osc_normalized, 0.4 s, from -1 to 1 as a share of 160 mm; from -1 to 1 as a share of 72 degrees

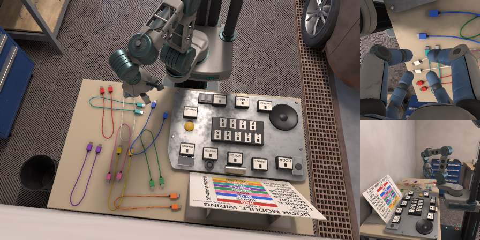R 363 -184 193, -22 6 -97, 51 -84 -17, 42, tips 0 -31 158, 31 0 158, 0 31 158, -31 0 158. Base. Camera 830 6 1074, -38 -3 -93, -11 99 1

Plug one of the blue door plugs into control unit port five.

[-0.049, 0.046, -0.176, -0.113, 0.094, -0.425, 0.47, 0.000, 0.000, 0.000, 0.000, 0.000, 0.000, 0.000, 0.000, 0.000, 0.000, 0.000, 0.000, 0.000, 0.000, 0.000]
